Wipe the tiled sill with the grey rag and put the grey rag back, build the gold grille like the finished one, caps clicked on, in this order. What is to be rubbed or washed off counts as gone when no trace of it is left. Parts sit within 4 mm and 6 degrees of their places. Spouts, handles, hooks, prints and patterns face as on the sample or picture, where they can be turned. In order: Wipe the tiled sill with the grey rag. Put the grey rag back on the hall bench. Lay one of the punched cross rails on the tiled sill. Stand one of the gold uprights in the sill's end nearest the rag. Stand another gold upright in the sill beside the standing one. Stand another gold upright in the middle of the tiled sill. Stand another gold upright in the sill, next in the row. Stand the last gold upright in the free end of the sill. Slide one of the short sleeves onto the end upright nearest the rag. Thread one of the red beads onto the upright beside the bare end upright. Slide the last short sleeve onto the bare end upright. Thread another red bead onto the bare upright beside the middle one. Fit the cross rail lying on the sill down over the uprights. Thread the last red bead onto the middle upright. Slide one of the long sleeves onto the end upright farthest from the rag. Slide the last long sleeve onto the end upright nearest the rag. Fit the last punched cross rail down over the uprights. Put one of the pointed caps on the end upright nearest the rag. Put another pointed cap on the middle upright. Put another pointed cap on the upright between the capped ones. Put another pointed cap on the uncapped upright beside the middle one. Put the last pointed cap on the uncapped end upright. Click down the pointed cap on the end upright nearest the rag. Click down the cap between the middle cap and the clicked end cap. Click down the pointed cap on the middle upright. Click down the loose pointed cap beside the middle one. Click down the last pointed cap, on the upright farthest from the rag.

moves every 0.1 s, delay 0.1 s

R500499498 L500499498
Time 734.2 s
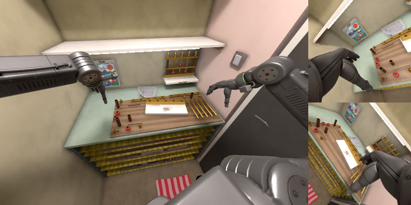C542 R571574343500600500453500588081t513490603i518589604m503590605r489590602l476588586e618564267 L438573347500600500547500412081t513510603i518411604m503410605r489410602l476412586e407518263

hold
Li501500500r500509501l500502501
Lm501500500r500536496l502520506
R499499499 Li502500500m502500500r502553473l505545497
Lr502542457l506551473
Lr502519463l503531461
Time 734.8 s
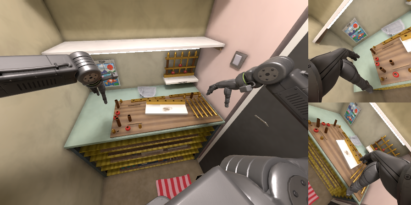C542 R571574343500600500453500588081t513490603i518589604m503590605r489590602l476588586e618564267 L438573347500600500547500412081t513510603i519411604m504410605r489448595l479436591e407518263

Lr501503482l501509472
Ll500499487
Lr500499496l501499495
hold
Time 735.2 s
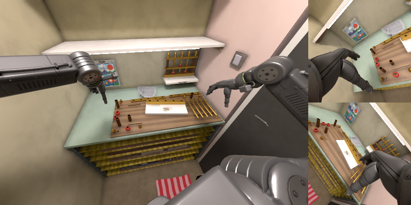C542 R571574343500600500453500588081t513490603i518589604m503590605r489590602l476588586e618564267 L438573347500600500547500412081t513511603i520411604m505410605r492467559l482468553e407518263

Ri501500500r500491501l500498501
Rm501500500r500464495l502480506
Ri502500500m502500500r502447472l505455497
Rr502458456l506449473
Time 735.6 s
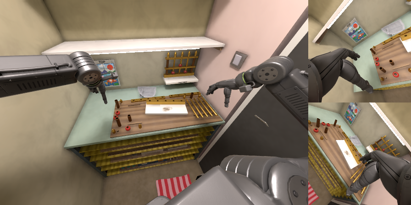C542 R571574343500600500453500588081t513490603i518589604m504590605r489575603l477581589e618564267 L438573347500600500547500412081t513511603i520411604m505410605r492466556l482467550e407518263

Rr502482464l503470461
Rl502491469
Rl500500489
Rr500500496l501500496
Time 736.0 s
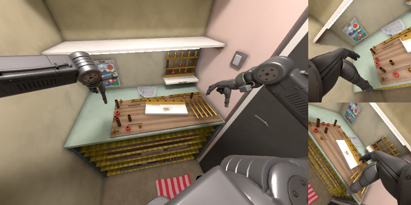C542 R571574343500600500453500588081t513489603i520589604m505590605r491533560l482533554e618564267 L438573347500600500547500412081t513511603i520411604m505410605r492466556l482467550e407518263

R496500500r500500498 L497501498
R491502503r500500498 L495504496
R481510508l500500499e498500514 L489514493
R470521512e496505521 L484527490
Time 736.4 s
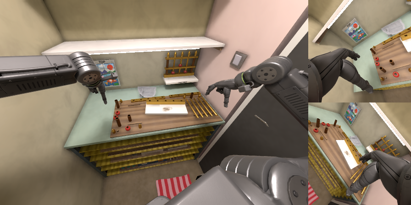C542 R570574344500600500453500588081t513489603i520589604m505590605r492533557l483533551e618564268 L438573346500600500547500412081t513511603i520411604m505410605r492466556l482467550e406518262

R458530515e494505528 L477541487
R448535515e491504535 L473551484
R445532512e490499537 L469557482
R448524508e490492536 L468559481
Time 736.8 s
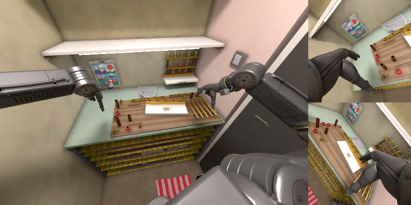C542 R559583349500600499453501588081t513489603i520589604m505590605r492533556l482533550e617565276 L432584343500600500547500412081t513511603i520411604m505410605r492466556l482467550e401522260

R457516504e492490529 L466558480
R469510501 L465557480
R481506499 L463556480
R490503499 L463554480
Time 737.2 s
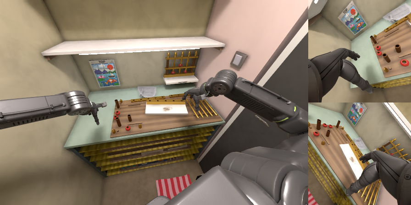C542 R545590351500600499453501588081t513489603i520589604m505590605r492533556l482533550e614563286 L421603338500600500547500412081t513511603i520411604m505410605r492466556l482467550e394531257

L466548481
R498499499 L471541484
L477532487e487526487
L484523490
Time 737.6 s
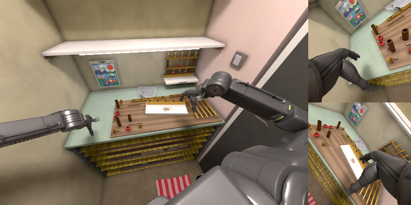C542 R542591351500600500453500588081t513489603i520589604m505590605r492533556l482533550e614562287 L411619332500600500547500412081t513511603i520411604m505410605r492466556l482467550e388541252

L490513493
L495506496
hold
hold
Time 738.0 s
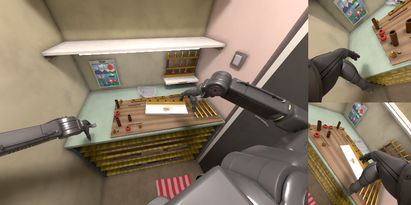C542 R542591351500600500453500588081t513489603i520589604m505590605r492533556l482533550e614562288 L407625330500600500547500412081t513511603i520411604m505410605r492466556l482467550e386546250

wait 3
R499498497 L499499498
hold
hold
L500499498
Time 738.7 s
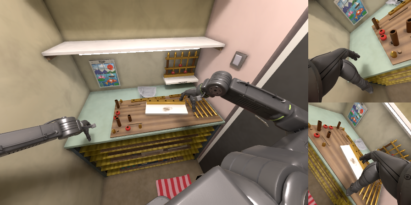C542 R542590351500600500453500588081t513489603i520589604m505590605r492533556l482533550e614562288 L406625330500600500547500412081t513511603i520411604m505410605r492466556l482467550e385546250

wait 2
B501500500
B506498499
B515496497
B526493495
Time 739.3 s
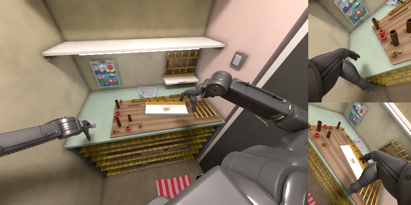C542 R542590351500600500453500588081t513489603i520589604m505590605r492533556l482533550e613562288 L406625330500600500547500412081t513511603i520411604m505410605r492466556l482467550e385546250

B536491494
B543488493
B548487491
B552486490
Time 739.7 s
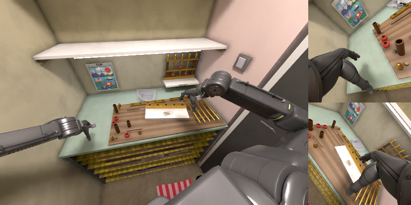C542 R542590351500600500453500588081t513489603i520589604m505590605r492533556l482533550e613562289 L406625330500600500547500412081t513511603i520411604m505410605r492466556l482467550e385546250

B554485490
B553485491
B550487491
B545488492
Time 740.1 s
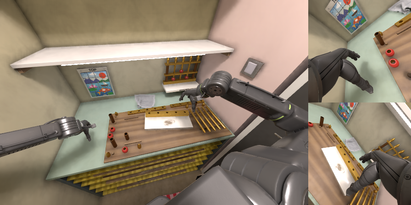C542 R542590351500600500453500588081t513489603i520589604m505590605r492533556l482533550e614562287 L406626330500600500547500412081t513511603i520411604m505410605r492466556l482467550e386546249

B539490493
B530492495
B521494496
B511497498
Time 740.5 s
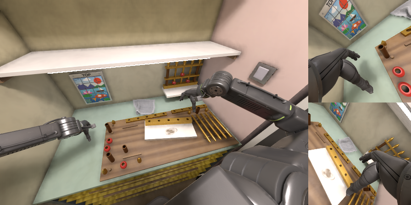C542 R542590350500600499453500588081t513489603i520589604m505590605r492533556l482533550e614562286 L406626329500600500547500412081t513511603i520411604m505410605r492466556l482467550e386546248

hold
hold
hold
hold
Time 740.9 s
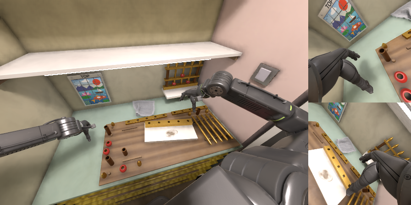C542 R542590350500600500453500588081t513489603i520589604m505590605r492533556l482533550e614562287 L406625329500600500547500412081t513511603i520411604m505410605r492466556l482467550e385546249

hold
hold
hold
hold
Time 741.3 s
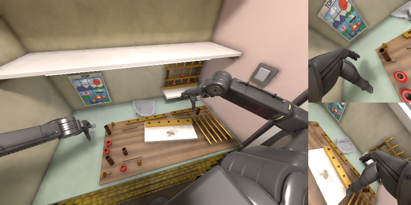C542 R542590351500600500453500588081t513489603i520589604m505590605r492533556l482533550e613562288 L406626330500600500547500412081t513511603i520411604m505410605r492466556l482467550e385546249

R500499498 L500500498
R500505499e499504502 L500505499e501506501
R499514499e499513502 L500514499e501514501
R499523499e500522501 L500523499e500523501
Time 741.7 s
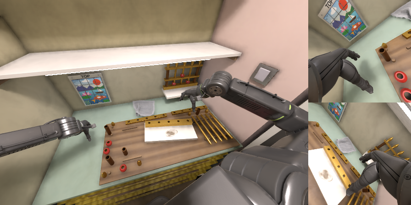C542 R542590351500600500453500588081t513489603i520589604m505590605r492533556l482533550e614562288 L406625330500600500547500412081t513511603i520411604m505410605r492466556l482467550e385546250

R499529498e500526500 L499530499e500529501
R500531498e500526500 L499531499e501531501
R500530498e500527500 L500530498e500531501
R500527499e500526501 L500527498e500528501
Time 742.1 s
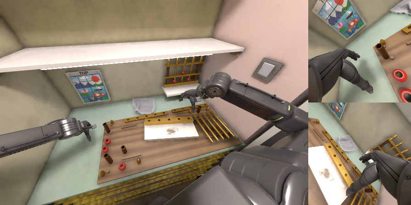C542 R542592351500600500453500588081t513489603i520589604m505590605r492533556l482533550e614562287 L406627330500600500547500412081t513511603i520411604m505410605r492466556l482467550e385547250

R500520499e499524503 L500521498e500523500
Re499517503 Le500515500
hold
hold
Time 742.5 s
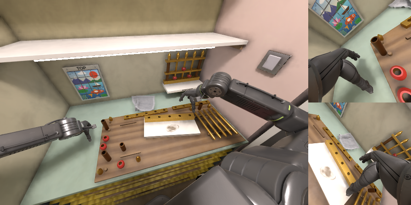C542 R542591351500600500453500588081t513489603i520589604m505590605r492533556l482533550e614562287 L406626330500600500547500412081t513511603i520411604m505410605r492466556l482467550e385546250

hold
hold
R498500499501500502500t500501500i500497501m500499500
R496501500503500505500t500506501i500491501m500493500
R493502502506499510500t500511501i500486501m500488500
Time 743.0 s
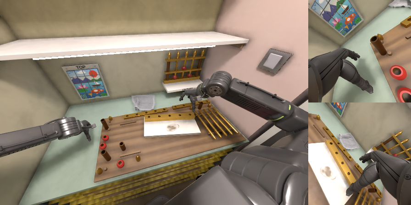C542 R542590351500600500453500588081t513489603i520589604m505590605r492533556l482533550e613562288 L406626330500600500547500412081t513511603i520411604m505410605r492466556l482467550e385546250

R489504503508499514500t500514501i500488500m500488500e502520487
R485507503511499518500t500506501i500499500m500498500r500501499
R480510504512500521500t501525499i499490500m500489499r500500498l500501499
R476513506513500523500t500503500i500498500m500496500r500501500l500501500
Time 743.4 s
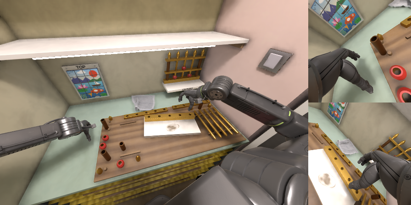C542 R539591352486599507453487587061t513503605i520575606m505578605r492533556l482533550e614567284 L406625330500600500547500412081t513511603i520411604m505410605r492466556l482467550e385546250

R473516510513501523500t501516498i500492499m500491499r500500499l500500499
R469518515512503524500t499491499i501503499m500501500r500500501l500500501
R466520521511505524500i500503500
R461523529508507523500e476540520
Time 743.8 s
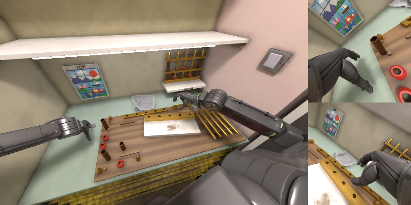C542 R530596357463591521461465585041t513516604i520569605m505570605r492534555l482533549e613573281 L406625330500600500547500412081t513511603i520411604m505410605r492466556l482467550e385546250

R456525537505510521500t500496500
R451525543501512517500
R447524548497514513500
R446523551493516508500
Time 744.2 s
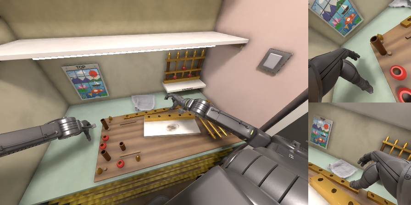C542 R519603366447579530477453585054t512506604i520573605m505573605r492534556l482533550e604589287 L406626330500600500547500412081t513511603i520411604m505410605r492466556l482467550e385546250

R447522553488517503500
R449522552485517499500
R453521551483517497500
R457521548481517495500
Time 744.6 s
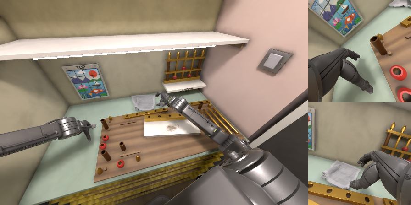C542 R501612385446578532498461592055t512506604i520573605m505573605r492534556l482533550e580605299 L406626330500600500547500412081t513511603i520411604m505410605r492466556l482467550e386546249

R461520546480517493500
R464521544480516492500
R468523540481515492500
R474523533482514493500
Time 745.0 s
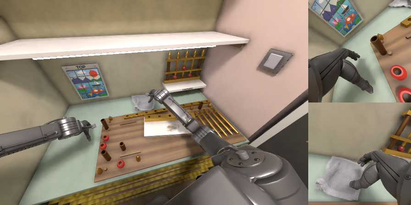C542 R489619400456587523513481597055t512506604i520573605m505573605r492534556l482533550e554605312 L406626329500600500547500412081t513511603i520411604m505410605r492466556l482467550e386546249

R481522525485512494500
R488518516489509495500
R493514508492506496500
R497508503
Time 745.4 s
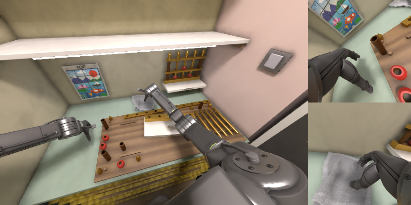C542 R482627409465593513525497597055t512506604i520573605m505573605r492534556l482533550e536597320 L407626329500600500547500412081t513511603i520411604m505410605r492466556l482467550e386546249

hold
hold
R501500499
hold
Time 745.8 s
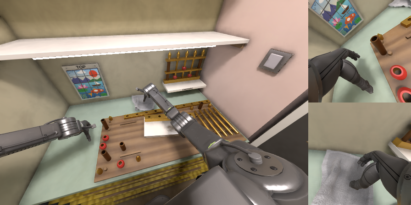C542 R481629410467594510528500596055t512506604i520573605m505573605r492534556l482533550e532594321 L407626329500600500547500412081t513511603i520411604m505410605r492466556l482467550e386546249

hold
hold
R501499499
R502499500
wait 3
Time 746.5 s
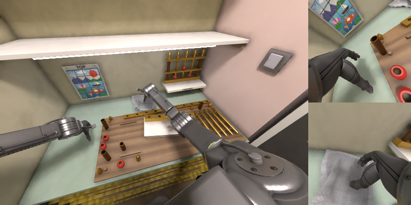C542 R481629411467594510528500596055t512506604i520573605m505573605r492534556l482533550e532594321 L407626329500600500547500412081t513511603i520411604m505410605r492466556l482467550e386546249

hold
R501504498
R501509498
R501516498500501500500
R501521498
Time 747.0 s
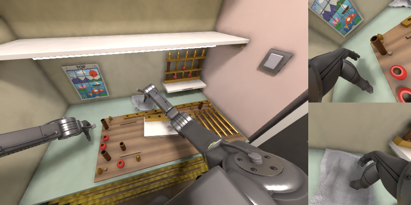C542 R481631410467594510528500596055t512506604i520573605m505573605r492534556l482533550e532594321 L407626329500600500547500412081t513511603i520411604m505410605r492466556l482467550e386546249

R501524498
R501524498
R500520498
R500514499500500500500
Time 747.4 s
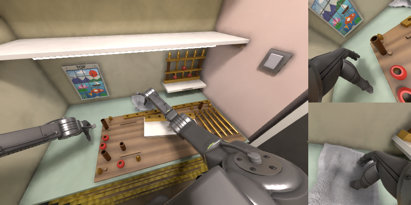C542 R481639410467594510529500596055t512506604i520573605m505573605r492534556l482533550e531596320 L407626329500600500547500412081t513511603i520411604m505410605r492466556l482467550e386546249

R501508499
hold
hold
Rt500504500i500498500m500497501
Rt500506500i500496500m500495501
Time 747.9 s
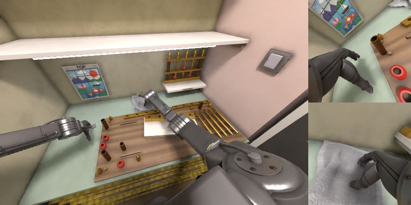C542 R481641411467594510529500596054t512506604i520573605m505573605r492534556l482533550e530596319 L407626329500600500547500412081t513511603i520411604m505410605r492466556l482467550e386546249

Ri500496500
Rt500505500i500495500m500495500
Rt500504500i500495500m499495500
Rt500504500i500495500m499495500
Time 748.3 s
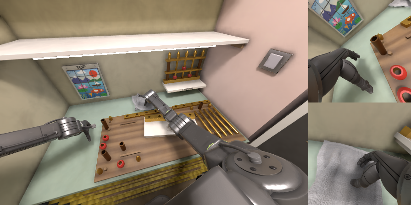C542 R481641411467594510529500596046t513511604i520569606m506569605r492534556l482533550e530596319 L407626329500600500547500412081t513511603i520411604m505410605r492466556l482467550e386546249

Rt500504500i500495500m499495500
Rt500504500i500495500m500495500
Rt500504500i500494500m500495500
Rt500504500i500494500m500495500
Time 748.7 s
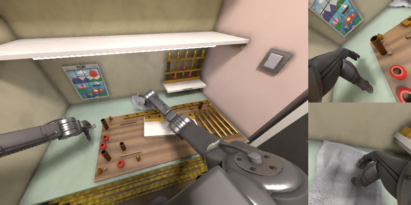C542 R481641411467594510529500596036t513515604i520562606m505564605r492534556l482533550e530596319 L407626329500600500547500412081t513511603i520411604m505410605r492466556l482467550e386546249

Rt500504500i500494500m500495500
Rt500504500i500494500m500495500
Rt500504500i500494500m500496500
Rt500505500i500494500m500496501
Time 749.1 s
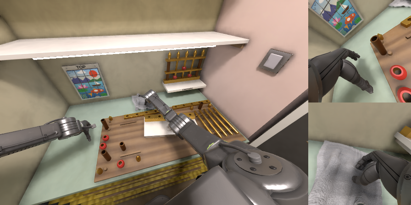C542 R481642411467594510529500596023t513520605i520554606m506558605r492534556l482533550e530596319 L407626329500600500547500412081t513511603i520411604m505410605r492466556l482467550e386546249

Rt500505500i500494500m500496501
Rt500505500i500494500m500495501
Rt500505500i500493500m499495500
Rt500505500i500493499m499494500
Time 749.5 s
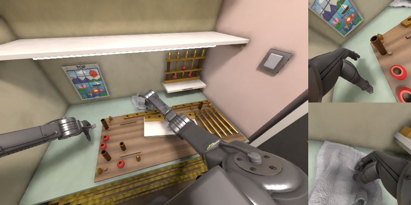C542 R481641411467594510529500596014t513524605i520548606m506554605r492534556l482533550e530596319 L407626329500600500547500412081t513511603i520411604m505410605r492466556l482467550e386546249

R500501498t500506500i500493498m500494500
Rt500507499i500494498m500494499
Rt499508499m500494499
Rt499509499m500499499
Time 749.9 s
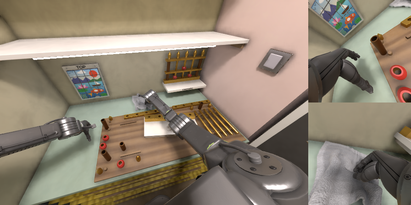C542 R481641411467594510529500596004t513528606i520540605m506548606r492534556l482533550e530596320 L407626330500600500547500412081t513511603i520411604m505410605r492466556l482467550e386546249

Rt502524491i496492497m499489495r500500498l500500499
Rt505542475i492483491m498479488l500500498
R501500499t508549458i490478484m497472480r500500497l501500498
R501494499501500499500t509547460i490477484m497472481l501500498
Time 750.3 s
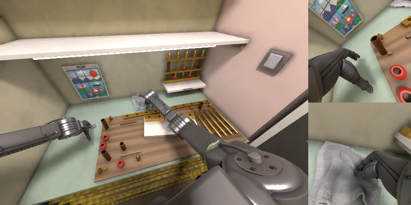C542 R481641411467594510529500596000t514533605i519537604m506548606r492534555l482533550e530596320 L407626330500600500547500412081t513511603i520411604m505410605r492466556l482467550e386546249

R501486498502500498500i490479485r500500498l501500498
R500469498504500497500t509545461r500500498
R500453498506500496500r500500498l500500498e509496505
R500439497508500494500r500500498e510493507
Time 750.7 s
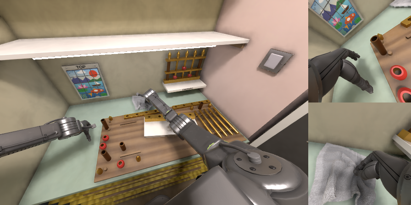C542 R481638410469594512529497596000t513535604i519536603m505547605r492533552l482533547e531596319 L407626329500600500547500412081t513511603i520411604m505410605r492466556l482467550e386546249

R500431497510501493500r500500498l500500498e508490509
R501428494510501493500r500500498e507488509
R503429490509501493500r500501498l500501498
R506442485506500494500
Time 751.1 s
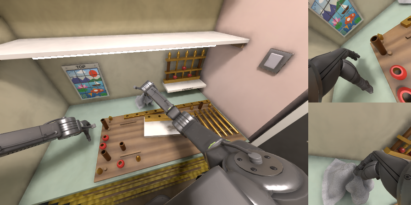C542 R481617410476595521529486595000t513536604i519536603m505548606r492533549l482533545e535594321 L407625329500600500547500412081t513511603i520411604m505410605r492466556l482467550e386546249

R506456481504500496500e526480513
R505467478502499498500r500501499l500501499e546455524
R509478477500500498500e556432529
R517486473497500498500e555425524
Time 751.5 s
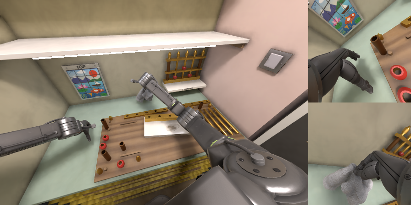C542 R482602406480594527528479594000t513536604i519536603m505548606r492534548l482534543e542588326 L407625329500600500547500412081t513511603i520411604m505410605r492466556l482467550e386546249

R527494461493501498500r499501499e554420515
R533497448490501499500e553422505
R537500439488502499500e550428497
R539502434487502499500r500501500e544437490 Le501501502
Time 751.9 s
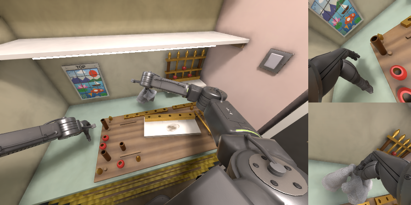C542 R486596397482595527526479594000t513536604i519536603m505548606r491535547l482535543e560564332 L407626329500600500547500412081t513511603i520411604m505410605r492466556l482467550e386546249

R539504432487502499500e538448486
R537506433487501499500e536457483
R534513436488501500500e530467483
R529522442490501500500e522476486
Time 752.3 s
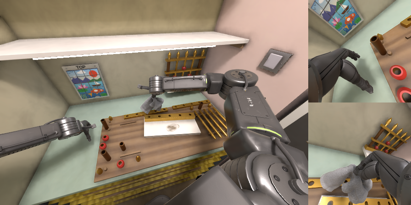C542 R499597374483597515528490596000t513536604i519536603m505548606r491536547l482535543e573546328 L406626329500600500547500412081t513511603i520411604m505410605r492466556l482467550e385546249

R525532450492501500500e515488490
R520541458e510502495
R516548466e506514499
R513552472e501520502
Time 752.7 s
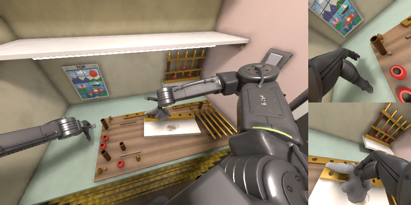C542 R506604359483598507528498596000t513536604i519536603m505548606r491536547l482535543e580541325 L406626330500600500547500412081t513511603i520411604m505410605r492466556l482467550e385546249

R511550476e499524503
R509546480499500500500
R506538486 L500499499
R504531491
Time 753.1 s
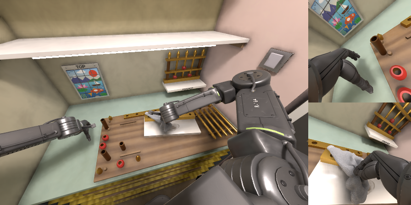C542 R511622349483598506529499596000t513536604i519536603m505548606r491536547l482535543e581547325 L406625330500600500547500412081t513511603i520411604m505410605r492466556l482467550e385546249

R502523495
R501517497
hold
hold
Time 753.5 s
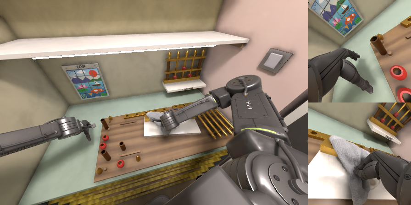C542 R512630347483598505529500596000t513536604i519535603m505548606r491536547l482535543e579552326 L406625330500600500547500412081t513511603i520411604m505410605r492466556l482467550e386546249

hold
hold
R506504499
R512503499
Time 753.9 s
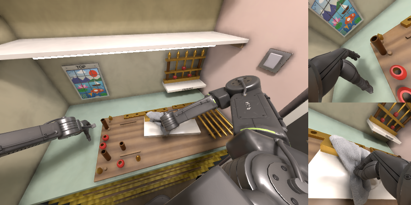C542 R512631348483598506529499596000t513536604i519535603m505548606r491536547l482535543e579552326 L406625330500600500547500412081t513511603i520411604m505410605r492466556l482467550e386546250

R523502500
R532502501
R538503501
R540503502e539509469
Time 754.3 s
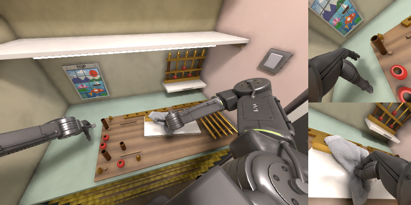C542 R518630348483598505529500596000t513536604i519535603m505548606r491536547l482535543e585552323 L407625330500600500547500412081t513511603i520411604m505410605r492466556l482467550e386546250

R541503502e538511466
R542503502
R542503502
R542503502
